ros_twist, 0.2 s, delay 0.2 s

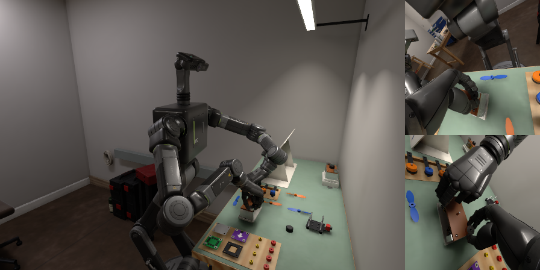R 346 -91 925, 0 0 -100, 83 55 0, 16, tips 12 31 124, 24 62 125, 6 62 126, -10 40 61, -21 40 55. L 331 20 926, -1 0 -100, 89 46 -1, 16, tips 15 -30 124, 24 -61 125, 6 -60 126, -10 -43 56, -22 -42 51. Base. Camera 437 -945 1463, -34 91 -25, 94 35 0

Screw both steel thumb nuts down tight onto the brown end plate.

right_twist: {linear: {x: 0.002, y: 0.003, z: 0.004}, angular: {x: -0.02, y: -0.03, z: -0.31}}
right_gripper: {position: 0.000}
right_thumb: {thumb_x: 0.010, thumb_y: 0.025, thumb_z: -0.015}
right_index: {index_x: 0.000, index_y: -0.016, index_z: -0.005}
right_middle: {middle_x: -0.004, middle_y: -0.005, middle_z: -0.005}
right_ring: {ring_x: 0.000, ring_y: 0.004, ring_z: -0.007}
right_little: {little_x: -0.001, little_y: 0.004, little_z: -0.005}
left_twist: {linear: {x: 0.004, y: -0.001, z: 0.001}, angular: {x: 0.02, y: -0.03, z: 0.00}}
left_gripper: {position: 0.001}
left_thumb: {thumb_x: 0.000, thumb_y: 0.000, thumb_z: 0.000}
left_index: {index_x: 0.000, index_y: 0.000, index_z: 0.000}
left_middle: {middle_x: 0.000, middle_y: 0.000, middle_z: 0.000}
left_ring: {ring_x: 0.000, ring_y: 0.000, ring_z: 0.000}
left_little: {little_x: 0.000, little_y: 0.000, little_z: 0.000}
cmd_vel: {linear: {x: 0.000, y: 0.000}, angular: {z: 0.00}}
